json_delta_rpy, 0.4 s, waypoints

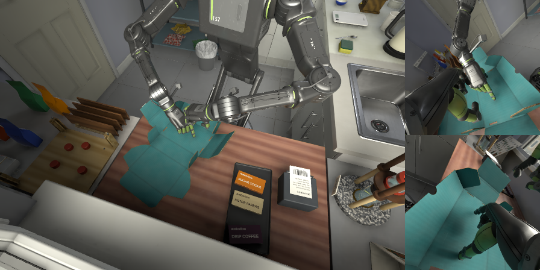R 448 -10 18, 1 1 -100, 10 99 1, 71, tips 15 -12 123, 16 106 124, 6 44 74, -10 40 66, -22 39 60. L 464 73 150, 1 -15 -99, -3 99 -15, 29, tips 16 -16 107, 16 -77 107, 6 -44 74, -10 -40 66, -21 -39 60. Base. Camera 852 352 770, -47 -30 -83, -53 85 -1

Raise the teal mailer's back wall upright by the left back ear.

{"right": {"position": {"x": -2.4, "y": -0.7, "z": -15.6}, "rotation": {"roll": -1.0, "pitch": 0.4, "yaw": 0.1}, "thumb": {"thumb_x": 0.0, "thumb_y": -0.1, "thumb_z": 0.6}, "index": {"index_x": -0.1, "index_y": 0.0, "index_z": 0.3}, "middle": {"middle_x": 0.1, "middle_y": -0.5, "middle_z": 0.4}, "ring": {"ring_x": -0.1, "ring_y": 0.4, "ring_z": 0.3}, "little": {"little_x": 0.3, "little_y": 0.7, "little_z": -0.4}}, "left": {"position": {"x": 3.6, "y": 1.1, "z": 0.5}, "rotation": {"roll": 0.2, "pitch": -0.1, "yaw": 0.0}, "grip": 0.31, "thumb": {"thumb_x": 0.1, "thumb_y": -0.1, "thumb_z": 0.0}, "index": {"index_x": -0.2, "index_y": -0.2, "index_z": 0.3}, "middle": {"middle_x": -0.5, "middle_y": 0.0, "middle_z": -0.2}, "ring": {"ring_x": -0.1, "ring_y": -0.1, "ring_z": 0.8}, "little": {"little_x": 0.4, "little_y": 0.0, "little_z": 0.0}}, "base": {"forward": 0.3, "left": 0.1, "turn_left": 0.0}}
